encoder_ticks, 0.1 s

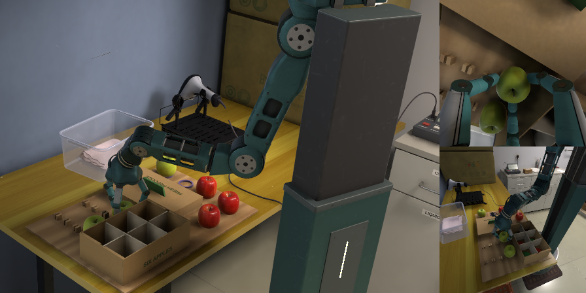R joints -50 9 89 -22 -65 -144, 375 290 791, 0 0 -100, -95 -30 0, 56, tips 0 -36 152, 33 19 152, -31 18 152. Torso joints 712. Base. Camera -961 928 1714, 74 -52 -44, -54 -84 9
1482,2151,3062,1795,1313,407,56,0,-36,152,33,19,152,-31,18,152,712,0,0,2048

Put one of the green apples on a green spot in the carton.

1482,2151,3070,1796,1306,403,41,0,-23,149,18,10,148,-19,10,148,712,0,0,2048
